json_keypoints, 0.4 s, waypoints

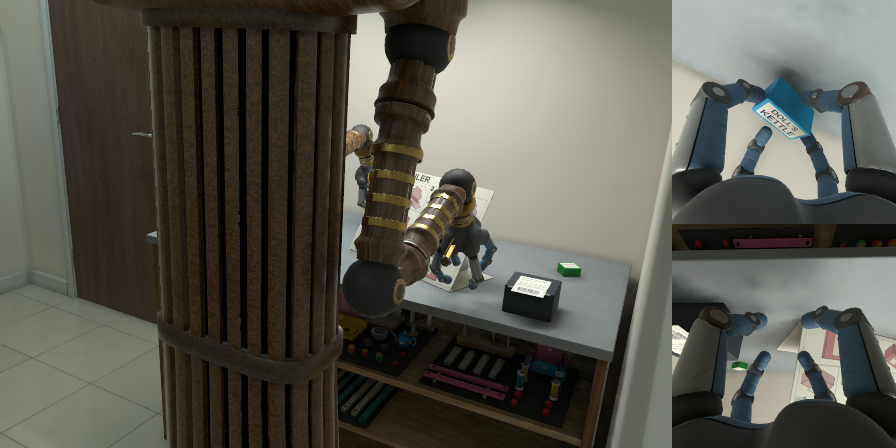R 434 -271 903, 46 0 -89, 63 70 33, 71, tips 0 -46 179, 45 0 179, 0 45 179, -45 0 179. L 933 206 896, 37 -15 -92, -84 36 -40, 65, tips 0 44 177, 50 0 179, 0 -41 176, -50 0 178. Base. Camera -959 -662 1447, 84 47 -29, 50 -87 4
{"right": {"points": [378.4, -270.5, 1009.1, 404.8, -302.6, 887.6, 462.4, -238.5, 917.5], "thumb": [0.0, -45.6, 179.1], "index": [45.3, 0.1, 178.6], "middle": [0.2, 45.2, 178.7], "ring": [-45.2, 0.4, 178.8]}, "left": {"points": [888.6, 224.3, 1005.9, 896.9, 220.9, 878.9, 968.8, 190.6, 912.9], "thumb": [0.0, 43.6, 177.0], "index": [49.6, 0.2, 178.7], "middle": [-0.1, -41.1, 176.4], "ring": [-49.5, -0.1, 178.3]}, "base": [0.0, 0.0, 0.000]}

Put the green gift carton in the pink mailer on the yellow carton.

{"right": {"points": [377.9, -270.5, 1009.5, 404.0, -302.6, 887.9, 461.9, -238.3, 917.9], "index": [45.7, 0.1, 178.7], "middle": [0.2, 45.6, 178.9], "ring": [-45.5, 0.3, 178.9]}, "left": {"points": [821.0, 227.5, 1044.5, 839.4, 229.5, 916.8, 914.1, 191.9, 962.5], "thumb": [0.0, 47.3, 178.8], "index": [46.6, 0.3, 178.7], "middle": [-0.1, -47.7, 179.1], "ring": [-46.5, -0.1, 179.4]}, "base": [0.1, -0.3, 0.000]}
